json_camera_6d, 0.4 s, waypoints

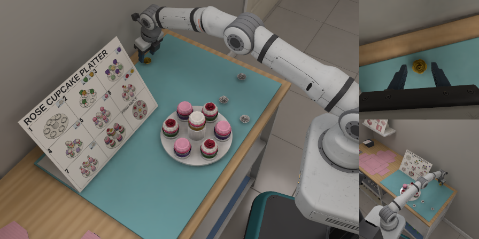R -131 -256 1505, -17 44 88, 68 -60 43, 50. Camera 1096, -1 -60 -80
{"arm": {"position": [-0.131, -0.256, 1.505], "rotation": [-0.714, -0.672, 0.200, 0.680, -0.595, 0.428], "gripper": 0.050}}

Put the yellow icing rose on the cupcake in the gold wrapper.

{"arm": {"position": [-0.132, -0.247, 1.518], "rotation": [-0.713, -0.673, 0.197, 0.680, -0.595, 0.429], "gripper": 0.050}}
